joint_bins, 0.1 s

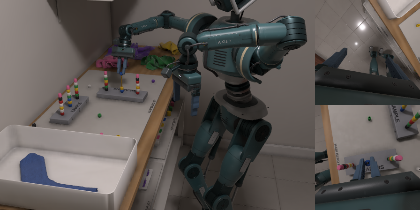R joints 48 87 -50 112 -77 63 -34, 427 -351 153, 30 40 -86, 81 -59 1, 16. L joints -29 131 33 103 124 -80 32, 427 311 278, 0 0 -100, 0 -100 0, 110. Torso joints 435. Base. Camera 942 1214 805, -37 -81 -46, -91 41 1

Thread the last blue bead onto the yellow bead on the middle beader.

124 127 125 127 126 122 126 15 128 128 128 128 128 128 128 255 128 128 128 128
